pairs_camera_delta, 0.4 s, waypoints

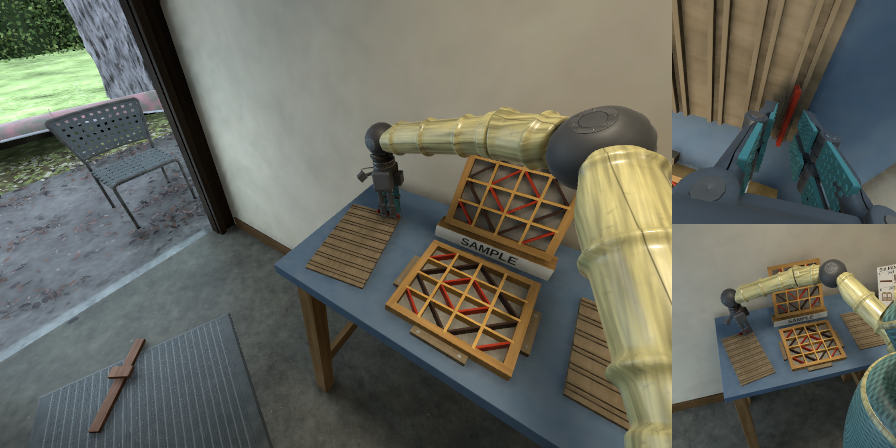R 173 -47 935, 22 81 55, 45 -58 68, 26. Base. Camera 608, -4 -77 -64

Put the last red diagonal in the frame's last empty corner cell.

rotation rx=+0.0 ry=+0.5 rz=+0.4 grip=-26 | base forward=+0 left=+0 turn_left=+0.0
